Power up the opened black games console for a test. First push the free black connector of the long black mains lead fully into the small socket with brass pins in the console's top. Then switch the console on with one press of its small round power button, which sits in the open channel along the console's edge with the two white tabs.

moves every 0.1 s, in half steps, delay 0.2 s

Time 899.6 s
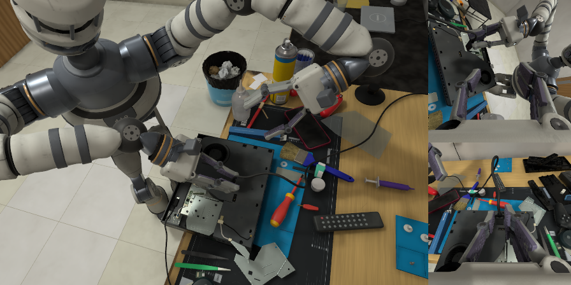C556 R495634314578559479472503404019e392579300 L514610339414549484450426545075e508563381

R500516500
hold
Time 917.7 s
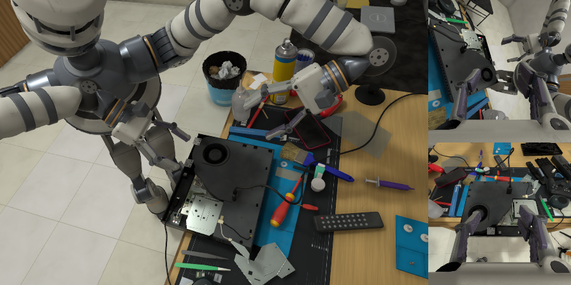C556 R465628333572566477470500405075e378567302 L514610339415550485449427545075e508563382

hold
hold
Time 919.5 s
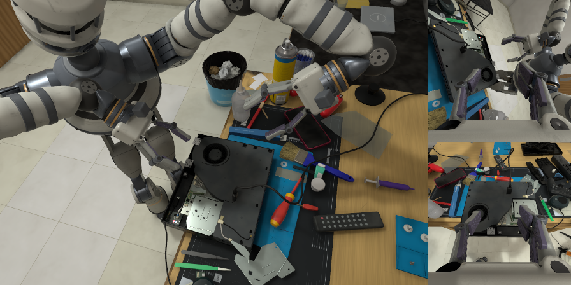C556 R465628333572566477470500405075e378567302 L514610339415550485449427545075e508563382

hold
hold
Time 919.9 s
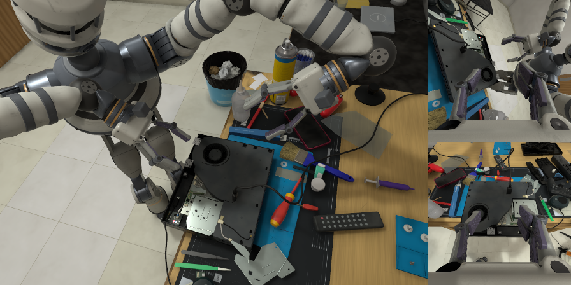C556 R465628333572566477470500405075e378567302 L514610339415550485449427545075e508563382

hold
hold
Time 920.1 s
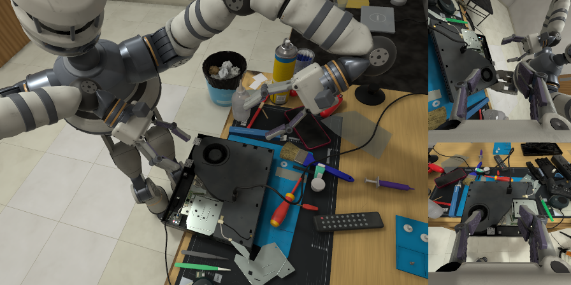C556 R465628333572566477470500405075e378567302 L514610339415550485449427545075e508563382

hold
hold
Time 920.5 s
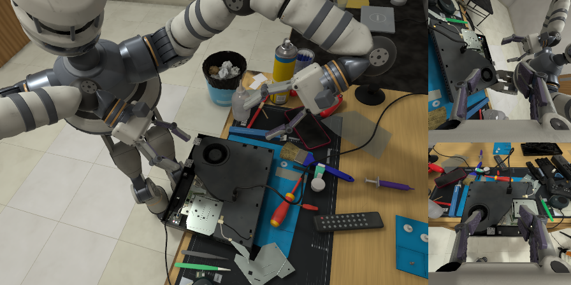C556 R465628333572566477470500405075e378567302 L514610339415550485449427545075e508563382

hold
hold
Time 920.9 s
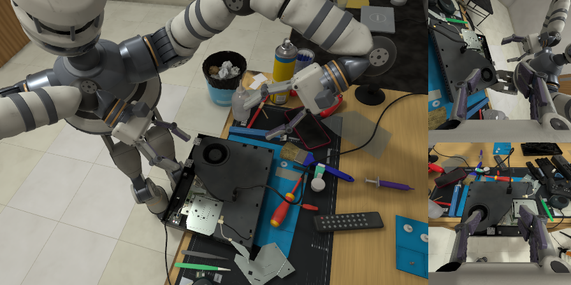C556 R465628333572566477470500405075e378567302 L514610339415550485449427545075e508563382

hold
hold
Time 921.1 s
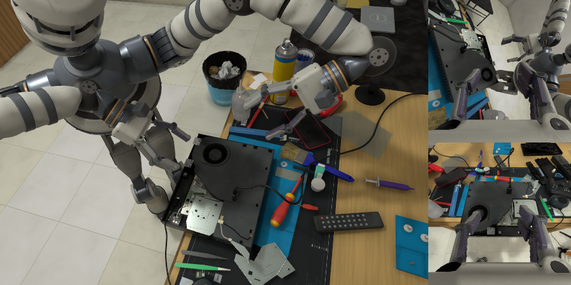C556 R465628333572566477470500405075e378567302 L514610339415550485449427545075e508563382

hold
hold
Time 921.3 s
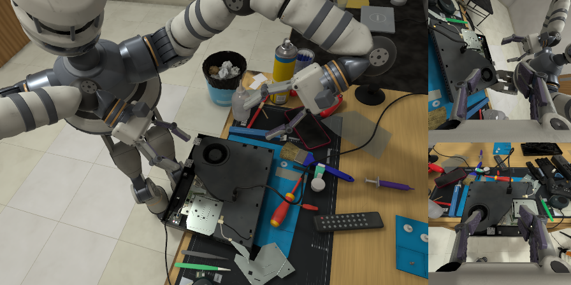C556 R465628333572566477470500405075e378567302 L514610339415550485449427545075e508563382

hold
hold
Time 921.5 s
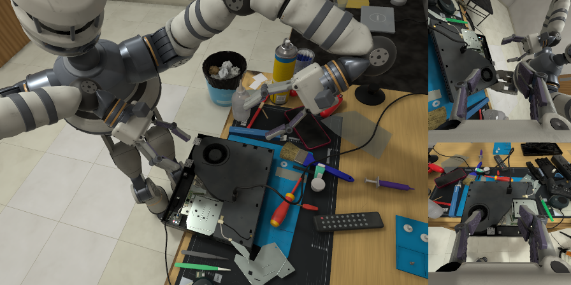C556 R465628333572566477470500405075e378567302 L514610339415550485449427545075e508563382

hold
hold
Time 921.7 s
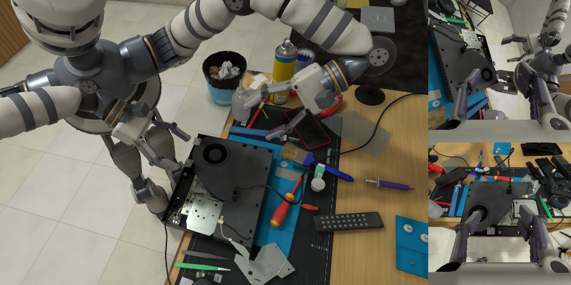C556 R465628333572566477470500405075e378567302 L514610339415550485449427545075e508563382

hold
hold
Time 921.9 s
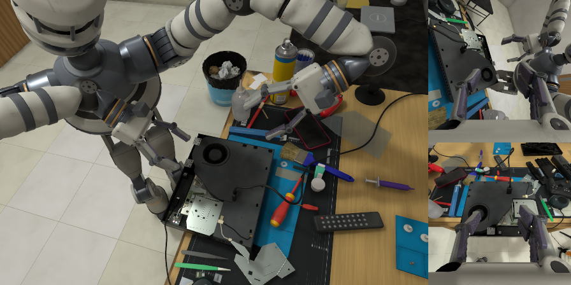C556 R465628333572566477470500405075e378567302 L514610339415550485449427545075e508563382

hold
hold
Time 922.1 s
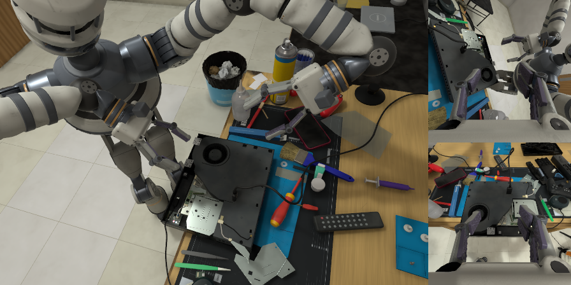C556 R465628333572566477470500405075e378567302 L514610339415550485449427545075e508563382

hold
hold
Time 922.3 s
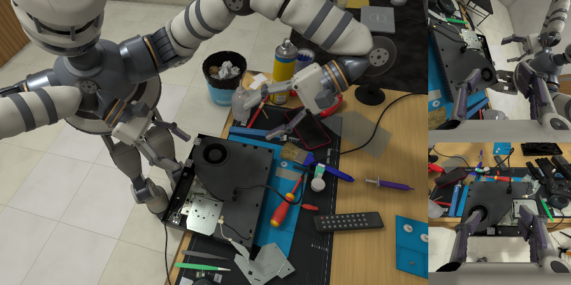C556 R465628333572566477470500405075e378567302 L514610339415550485449427545075e508563382

hold
hold
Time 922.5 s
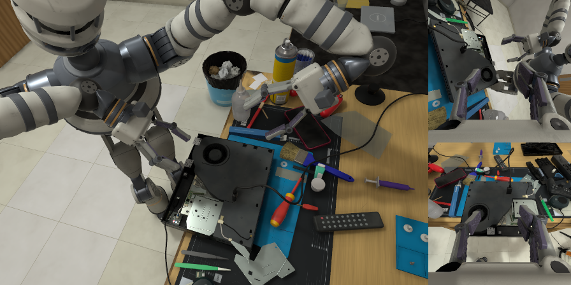C556 R465628333572566477470500405075e378567302 L514610339415550485449427545075e508563382

hold
hold
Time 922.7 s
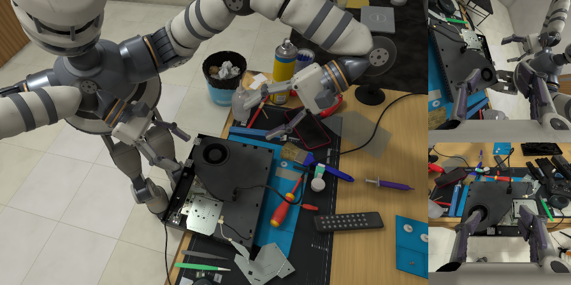C556 R465628333572566477470500405075e378567302 L514610339415550485449427545075e508563382

hold
hold
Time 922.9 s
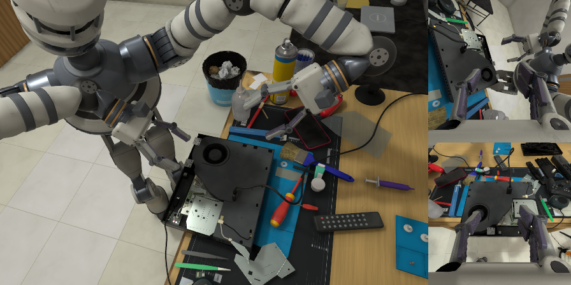C556 R465628333572566477470500405075e378567302 L514610339415550485449427545075e508563382

done
